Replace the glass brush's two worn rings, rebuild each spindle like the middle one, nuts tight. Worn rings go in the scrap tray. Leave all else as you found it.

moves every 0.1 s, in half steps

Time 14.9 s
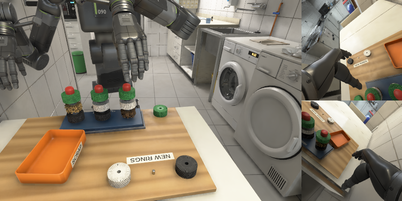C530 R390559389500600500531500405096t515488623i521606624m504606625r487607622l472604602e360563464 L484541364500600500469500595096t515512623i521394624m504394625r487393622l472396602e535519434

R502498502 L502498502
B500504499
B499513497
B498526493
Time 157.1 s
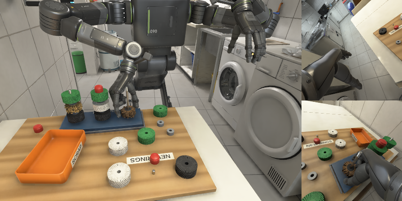C530 R481589389524594477431500428049t515503625i515590625m506543574r490540566l478539560e415515425 L581541404500600500480500598096t515512623i521394624m504394625r487393622l472396602e636524470

Rt500510500i500488500
Rt500511500i500488500
Rt500510500i500495500
Rt500498500
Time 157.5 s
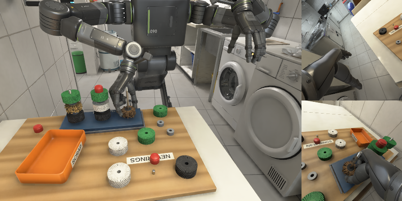C530 R481589389524594477431500428034t515513625i515580625m506543574r490540566l478539560e415515425 L581541404500600500480500598096t515512623i521394624m504394625r487393622l472396602e636524470

Rt501502500i501494500r500500499l501500499
Rt501508499i501487499m500500497r500500497l501500497
Rt501514498i502485498
Ri501487498m500500497r500500497l501500497
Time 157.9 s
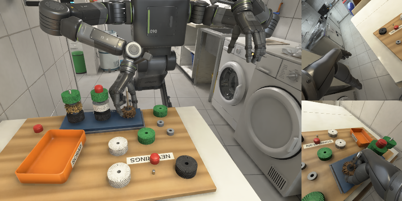C530 R481589389524594477431500428034t515512624i515578625m506543572r490540564l479539557e415515425 L581541404500600500480500598096t515512623i521394624m504394625r487393622l472396602e636524470

Rt500516498i501484497m500500497r500500497l501501497
Rm500500497
Rm500500497r500500497l500500498
Rm500500497r500501497l500500498
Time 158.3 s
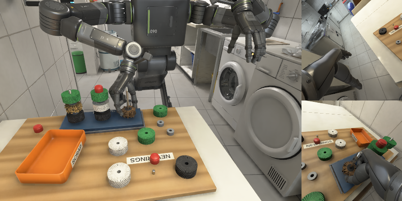C530 R481589389524594476431500428033t515512624i515577625m506544568r490540560l479540554e415515425 L581541404500600500480500598096t515512623i521394624m504394625r487393622l472396602e636524470

R500484502
R500460502i502485498m500500497r500501498l500501498
R500430502
R500406502e484454512
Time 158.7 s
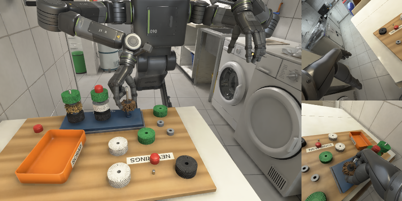C530 R481580389524594476431500428033t515513624i515578625m506544565r490541558l478540552e413512426 L581541404500600500480500598096t515512623i521394624m504394625r487393622l472396602e636524470

R499390502m500501498r500501499l500501499e487444516
R499386502e485444516
R492392494e483452521 Le500502498
R481404480r499501499e478464526
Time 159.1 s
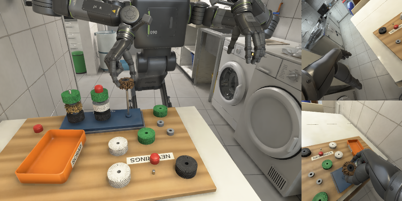C530 R480557388524594477431500428034t515513624i515578625m506545563r490541557l478541551e410501430 L581541404500600500480500598096t515512623i521394624m504394625r487393622l472396602e636525470

R462428456e469478531
R441484437e464506530
R430516419e465522525
R425530416e472524521
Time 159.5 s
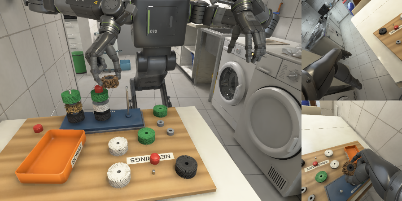C530 R468554373525594477431500428034t515513624i515578625m506545563r490542556l478541551e403500436 L581541404500600500480500598096t515512623i521394624m504394625r487393622l472396602e636524470

R425530416e480520517
R426530418e484520512
R428530417e493520504
R428530417e500516498
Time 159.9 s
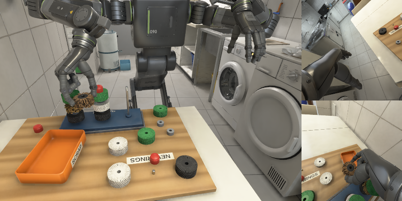C530 R452560355525594477431501428034t515513624i515578625m506545563r490542556l478541551e400504438 L581541404500600500480500598096t515512623i521394624m504394625r487393622l472396602e636524470

R428530417e508514490
R428532417e511514487
R431542423e519518479
R441554430
